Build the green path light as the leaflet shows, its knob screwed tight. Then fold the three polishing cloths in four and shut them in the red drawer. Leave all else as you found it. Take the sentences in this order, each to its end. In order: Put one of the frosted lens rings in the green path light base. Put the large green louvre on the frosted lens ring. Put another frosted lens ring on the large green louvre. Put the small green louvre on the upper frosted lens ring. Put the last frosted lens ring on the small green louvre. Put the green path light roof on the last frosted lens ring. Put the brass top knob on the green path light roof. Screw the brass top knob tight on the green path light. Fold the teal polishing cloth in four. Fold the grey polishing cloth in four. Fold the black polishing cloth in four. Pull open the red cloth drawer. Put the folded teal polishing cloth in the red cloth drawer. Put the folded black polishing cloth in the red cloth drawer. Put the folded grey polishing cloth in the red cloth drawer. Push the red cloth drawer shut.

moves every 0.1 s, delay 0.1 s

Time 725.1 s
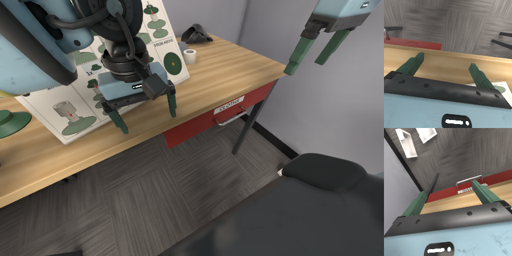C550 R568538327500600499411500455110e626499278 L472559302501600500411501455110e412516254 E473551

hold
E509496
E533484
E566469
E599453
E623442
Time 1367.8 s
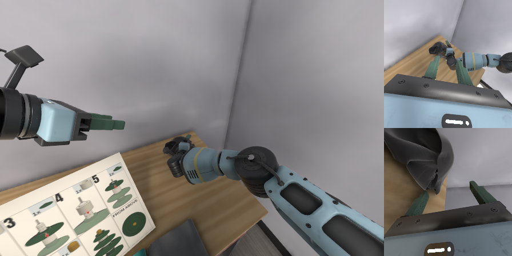C534 R493623385519531593507405531100e540567298 L452541315542554573586500450040e362522237 E494534

R501500506
R501500506
R501500505
R502500505
R502500506
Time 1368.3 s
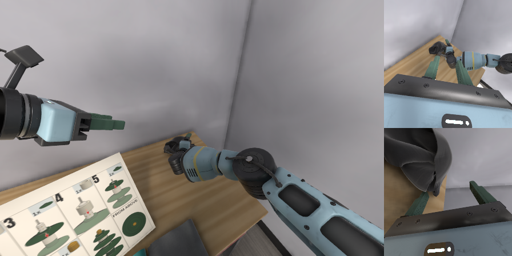C534 R494623388519531593507405531100e538568297 L452541315542554573586500450040e362522237 E494534

R501500506
R501500505
R501500505
R501500505
hold
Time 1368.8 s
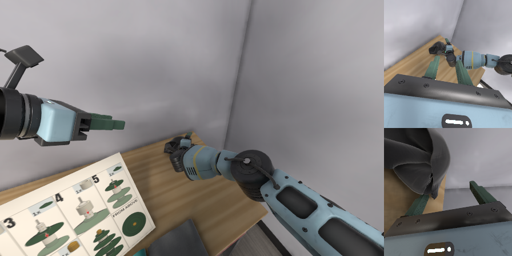C534 R495623391519531593507405531100e537569296 L452541315542554573586500450040e362522237 E494534

hold
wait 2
R501500499500500500497
hold
R501500499
R502500498500500500497
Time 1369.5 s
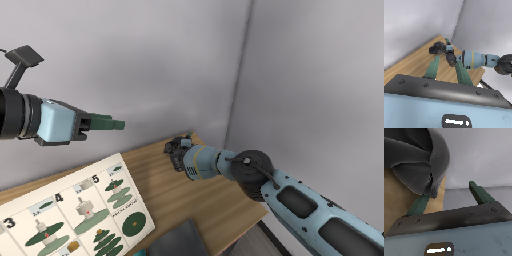C534 R495623390519532593507405531097e538569297 L452541315542554573586500450040e362522237 E494534

R502500498
R502500498500500500481
R501501498499500500500
R500502499498500500475
R499503499498500500500
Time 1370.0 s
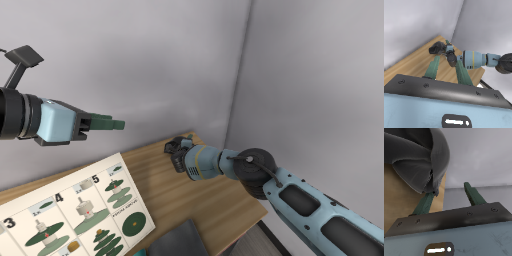C534 R496624389519532593507405532068e539568297 L452541315542554573586500450040e362522237 E494534

R499503498498500501500
R499502498
hold
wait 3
R501501499
R501502498
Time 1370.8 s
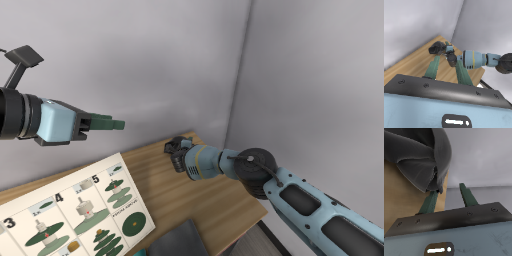C534 R495625389519535592507406534055e540568297 L452541315542554573586500450040e362522237 E494534

R502503498500500499500
R502503498
R503502498
R503502498
hold
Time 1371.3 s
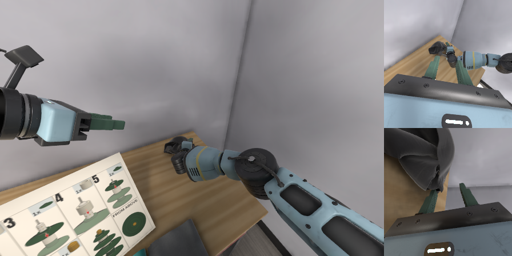C534 R497626388519534592507406534055e541568298 L452541315542554573586500450040e362522237 E494534

hold
hold
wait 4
R500499501500500500495
R500499502500500500490
R500498503
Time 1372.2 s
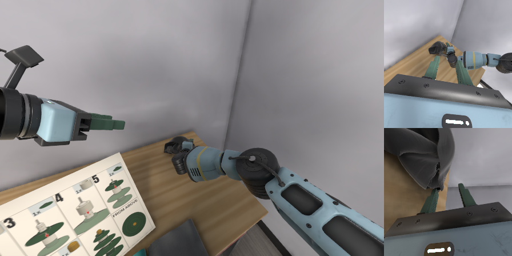C534 R497626388519534592507406534045e541569298 L452541315542554573586500450040e362522237 E494534

R500499502500501500480
R500497501501503500500
R498497501501505500489
R496497507
R495499511
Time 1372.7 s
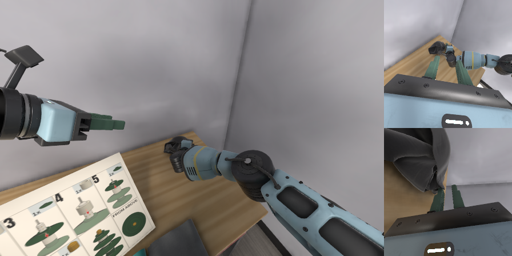C534 R496625390524534591508406533020e536570296 L452541315542554573586500450040e362522237 E494534

R497500508
hold
hold
hold
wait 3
R499501501500500500496
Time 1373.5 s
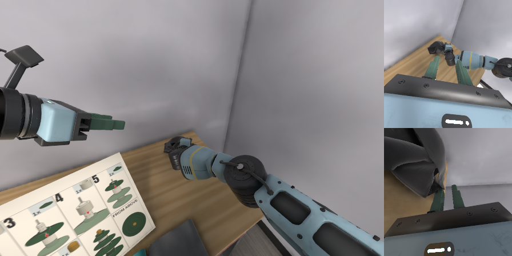C534 R495625392524534591508406533020e533572294 L452541315542554573586500450040e362522237 E494534

R499502501500500500492
R499503501
R499502501500500500497
R499502501
R499502501
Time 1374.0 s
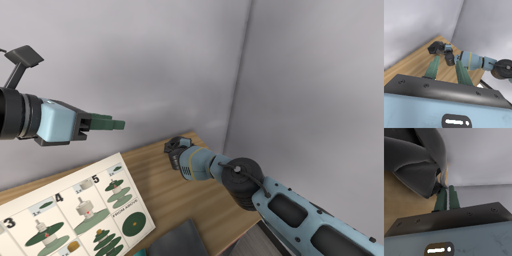C534 R495625392524534591508406533007e531573293 L452541315542554573586500450040e362522237 E494534

hold
hold
hold
R500500500500500500493
hold
hold
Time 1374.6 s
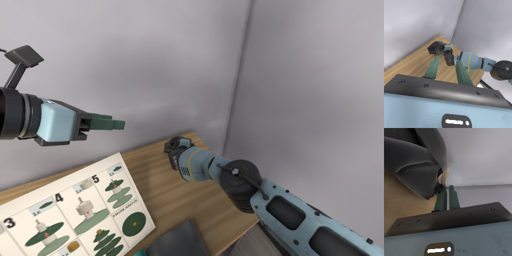C534 R495626393524534591508406533002e530574292 L452541315542554573586500450040e362522237 E494534

hold
hold
hold
R500495498
R499489496
R500486495
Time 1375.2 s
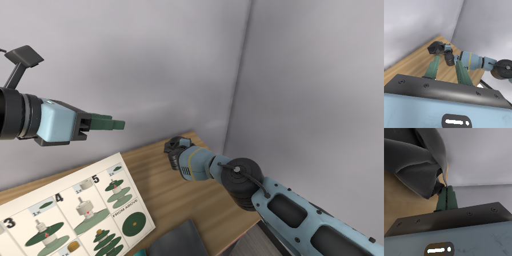C534 R494624392524534591508406533002e532571294 L452541315542554573586500450040e362522237 E494534

R500488495
R500488495
R499487495
R500487495
R500488495
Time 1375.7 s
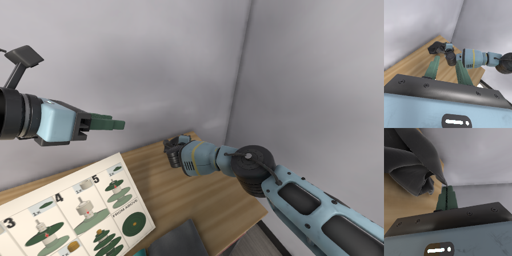C534 R494617389524534591508406533002e538564298 L452541315542554573586500450040e362522237 E494534

R500493497
hold
hold
hold
hold
R499492498498497500500
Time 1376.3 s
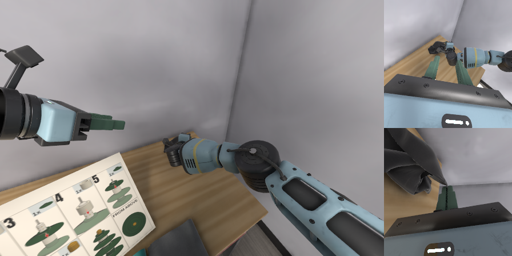C534 R494615388524534591508406533002e539563298 L452541315542554573586500450040e362522237 E494534

R498485497496495500500
R499481497496494501500
R498482497496494501500
R499482497496494500500e515478505 L500500500
R498482497496494500500
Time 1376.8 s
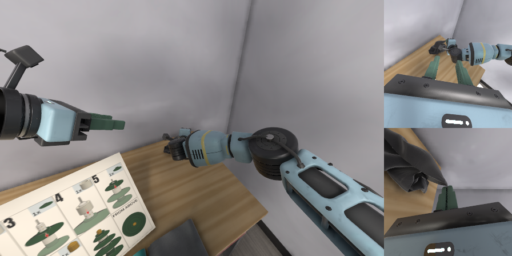C534 R493605386514540590505408540002e548552302 L452541315542554573586500450040e362522237 E494534

R498482497497494500500
R498481497497494500500
R499482496496494501500
R498482496496493501500
R499482497496493500500
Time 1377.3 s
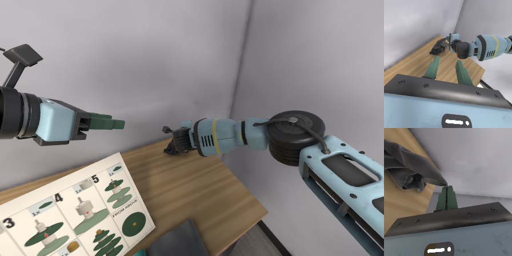C534 R492595384503546589501411546002e556543303 L452540315542554573586500450040e362522237 E494534

R498483496496494500500
R498482496496494500500
R498482496496494500500
R499482496496494500500
R499482496496494500500
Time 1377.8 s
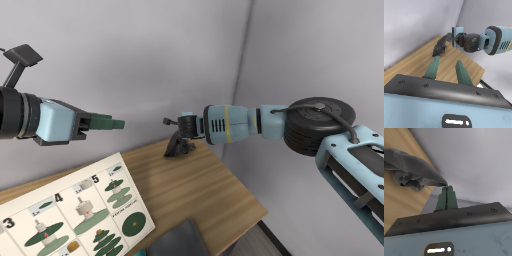C534 R491585382492552585495415552002e563535302 L452540315542554573586500450040e362522237 E494534

R500481493495493500500
R501479490495493499500
R502479489496494499500
R502480489496494499500e511481495
R502479489495493498500e512482495
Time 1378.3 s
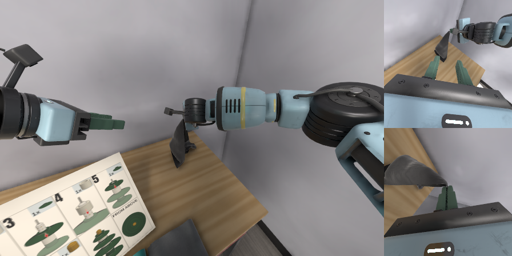C534 R492574377483559579487419558002e569527300 L452540315542554573586500450040e362522237 E494534

R503479489495493498500e512485494
R503479489495494499500
R503480488495494499500
R502479488495493498500
R502478489495493498500
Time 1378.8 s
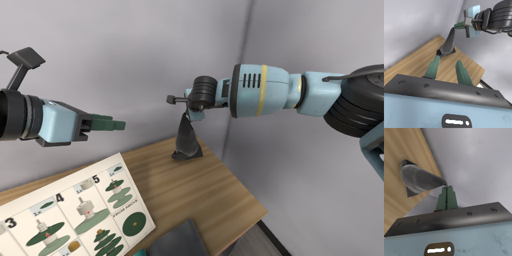C534 R493563371475566570477425562002e576520297 L452541315542554573586500450040e362523237 E494534

R502479488495493499500
R503479488496494499500
R503480488496494498500
R502479488495494498500
R503479487495496498500
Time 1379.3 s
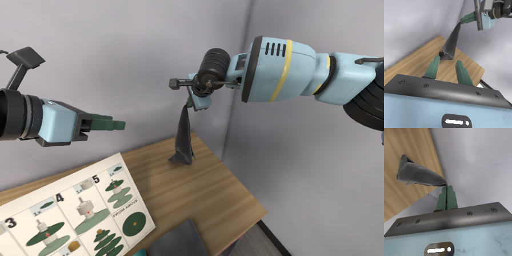C534 R495552364469573561467432565002e580515294 L452541315542554573586500450040e362523237 E494534

R503479485496498498500
R503478484497499499500
R503479483497499499500e503486492
R503479483497499498500
R503479483496499497500
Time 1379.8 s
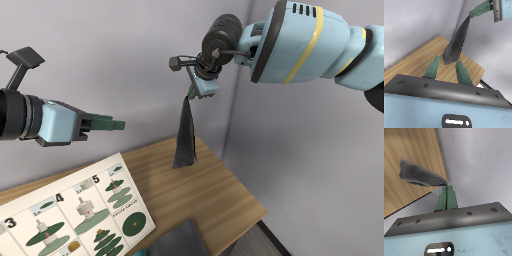C534 R496540355470577556464437568002e582508290 L452541315542554573586500450040e362522237 E494534

R503479484496499498500
R503479484497499498500
R504479484497499498500
R503479483496499498500
R503479483496499498500
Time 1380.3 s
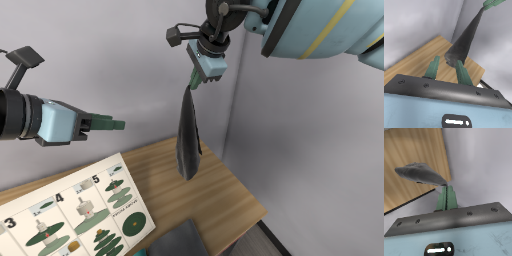C534 R498528346472582550460443572002e581503287 L452541315542554573586500450040e362522237 E494534

R503479483497499499500
R503479484497499498500
R503480485497499498500
R501488490
R500496497499500500500
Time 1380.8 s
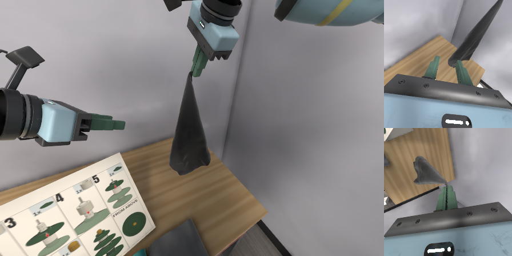C534 R500518339474585545457447574002e581498284 L452541315542554573586500450040e362522237 E494534

hold
hold
hold
hold
R501498499 L500497500e500502502
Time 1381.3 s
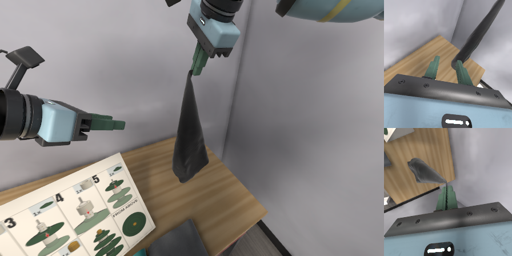C534 R500518339473585545458448574002e580498284 L452541315542554573586500450040e362522237 E494534

R501489498e499498502 L500490499e499509508
R500479497501500500500e498494504 L500480498501500500500e500509511
R500472497e496487502 L500473498502500501500e502502509
R500469498501500500500e495483498 L500470498e504497508
R500472499e493484497 L501471499e506497507
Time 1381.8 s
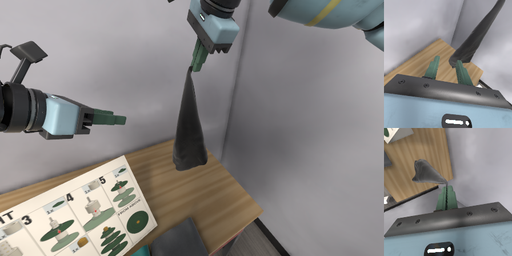C534 R499516343473584547458446573002e578503290 L451539320542553574586502450040e362534248 E494534

R500476499e493484495 L500475500e506496504
R500481501e494485494 L500481501e507497501
R500489503e494489493 L500489502e508500499
R500499505499500499500e494495495 L500498504498500499500e508506499
R500508506498500499500e495503501 L500506504e506512503
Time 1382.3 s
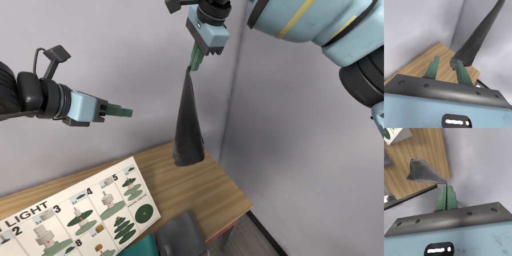C534 R498520356474585546457447573002e574509299 L450543333542553573586501450040e365547261 E494534

L499507503
L500502501
hold
hold
hold
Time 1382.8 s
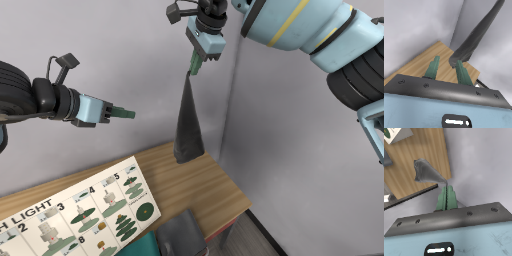C534 R498522357474585545457448574002e573510300 L450545334543554573586500450040e365550262 E494534

R500500501
hold
R500499500
hold
hold
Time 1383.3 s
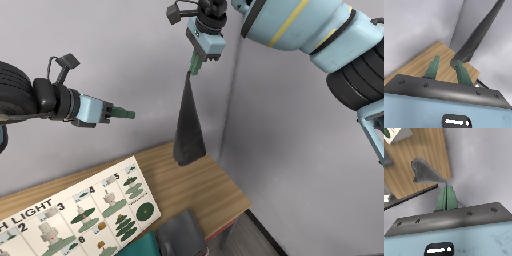C534 R498522357474585545457448574002e573510300 L450545334543554573586500450040e365550262 E494534

hold
hold
hold
hold
hold
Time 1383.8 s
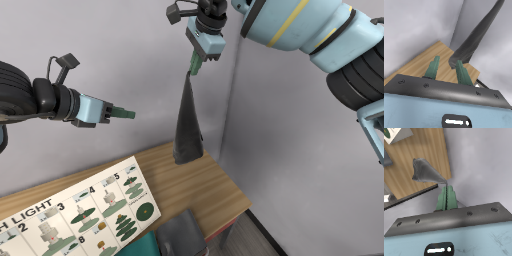C534 R498522357474585545457448574002e573510300 L450545334543554573586500450040e365549262 E494534

hold
hold
hold
hold
hold
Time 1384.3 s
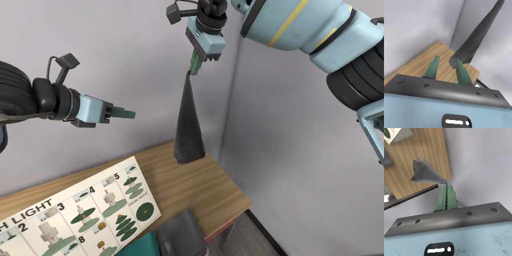C534 R498522357474585545457448574002e573510300 L450545334542554573586500450040e365549262 E494534

hold
hold
hold
hold
hold
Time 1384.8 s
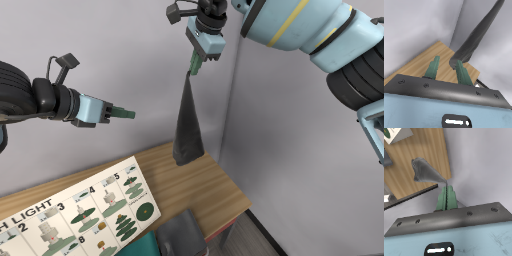C534 R498522357474585545457448574002e573510300 L450545334542554573586500450040e365549262 E494534

hold
hold
hold
hold
hold
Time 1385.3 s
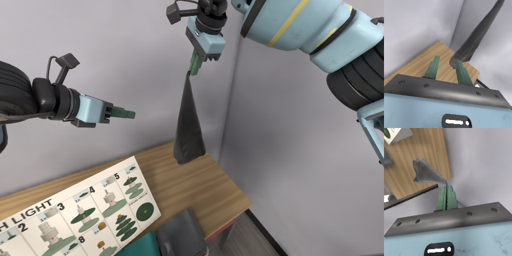C534 R498522357474585545457448574002e573510300 L450545334543554573586500450040e365549262 E494534

hold
hold
hold
hold
hold
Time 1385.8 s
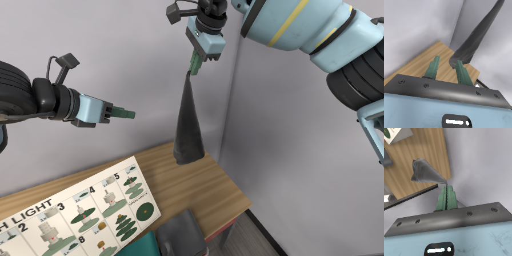C534 R498522357474585545457448574002e573510300 L450545334543554573586500450040e365549262 E494534

hold
hold
hold
hold
hold
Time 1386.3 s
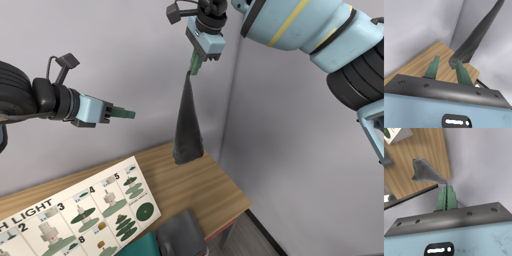C534 R498522357474585545457448574002e573510300 L450545334543554573586500450040e365549262 E494534

hold
hold
hold
hold
hold
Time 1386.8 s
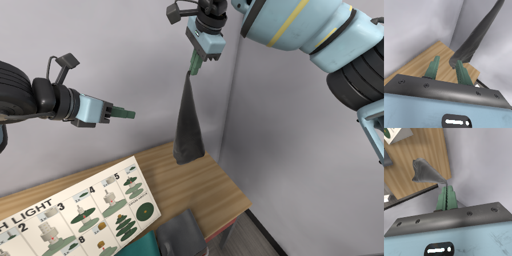C534 R498522357474585545457448574002e573510300 L450545334543554573586500450040e365549262 E494534

hold
hold
hold
hold
hold
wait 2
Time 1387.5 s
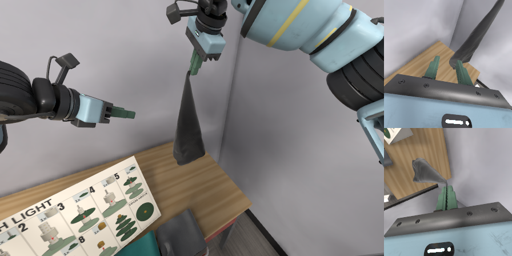C534 R498522357474585545457448574002e573510300 L450545334543554573586500450040e365549262 E494534

hold
hold
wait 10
R500499499498505502500
R499498498496510504500
R499498497496511505500
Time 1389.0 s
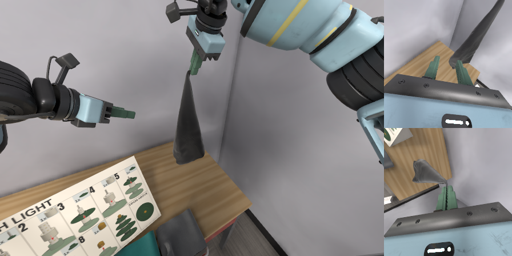C534 R498521357475586545464449578002e572510300 L450545334542554573586500450040e365549262 E494534

R499498497496512505500
R499498497496512505500
R499498497496512505500
R499498497496512505500
R499498497496511505500
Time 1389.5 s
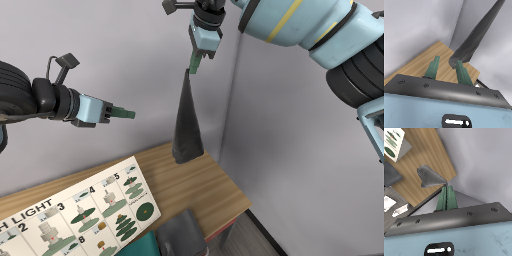C534 R497520355477587544488453587002e571509299 L450545334542554573586500450040e365549262 E494534

R500498497496511505500
R500498498496512505500
R499498498496512505500
R499498497496512505500
R499498497497512505500
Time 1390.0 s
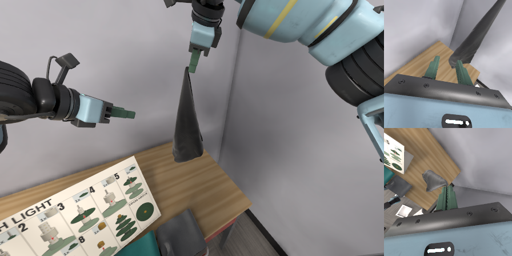C534 R497519354478588542512459591002e570507299 L450545334542554573586500450040e365549262 E494534

R499498497497512505500
R499498497496511505500
R499498497496511505500
R499498497496512505500
R499498497496512505500
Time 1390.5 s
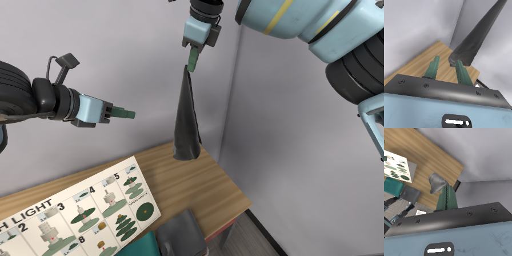C534 R497518352479589541536468588002e569506298 L450545334542554573586500450040e365549262 E494534

R499498497496512505500
R499498497496512505500
R499498498496511505500
R499498498496511505500
R499498497496512505500
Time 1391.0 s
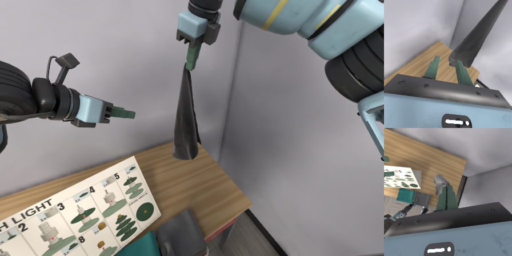C534 R496517351480590539557478579002e567505298 L450545334542554573586500450040e365549262 E494534

R499498497497512505500
R500499498497512505500
R500500499496513505500
R500500500496513505500
R500500500497513505500
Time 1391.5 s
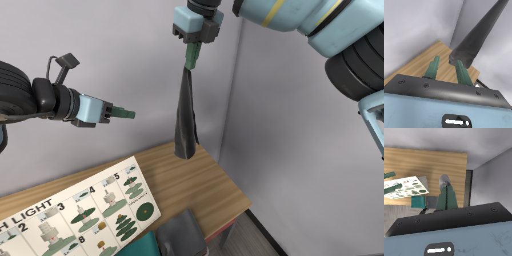C534 R496517350480590538576490565002e566504297 L450545334542554573586500450040e365549262 E494534

R500500500497513505500
R501500500497513505500
R500500500497513505500
R500500500497513505500
R500500500497513505500
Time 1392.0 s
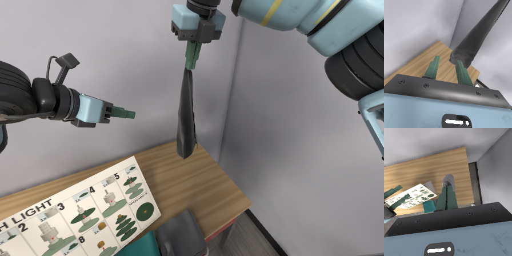C534 R496517350481591537590501544002e566504297 L450545334542554573586500450040e365549262 E494534

R500500500497513505500
R500500500497512505500
R500500500497512505500
R500500500497513505500
R500500500497513505500
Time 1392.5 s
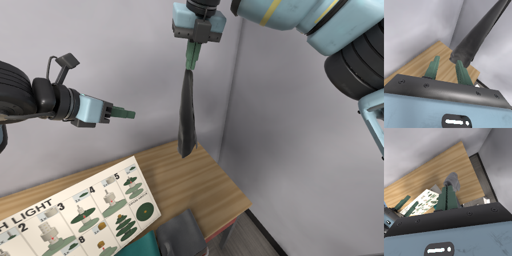C534 R496517350482591537597511521002e566504297 L450545334542554573586500450040e365549262 E494534

R500499500497513505500
R500500500496513505500
R500500500496513505500
R500500500497513505500
R500500500497513505500
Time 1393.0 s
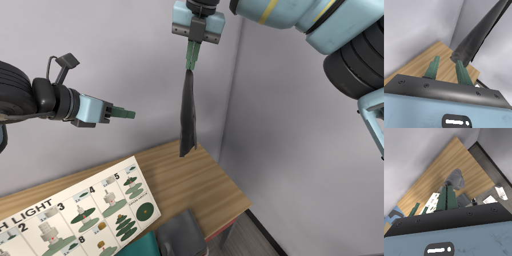C534 R496517350482592536598521495002e565503297 L450545334542554573586500450040e365549262 E494534

R500500500497513505500
R500500500497513505500
R500500500497513505500
R500500500497513505500
R499500500497512505500
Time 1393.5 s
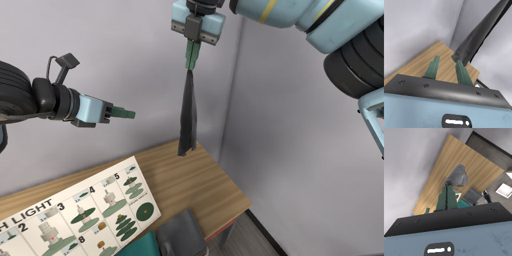C534 R496517350482592535591529470002e565503297 L450545334543554573586500450040e365549262 E494534

R499500500498507503500
R500500500
hold
hold
hold
hold
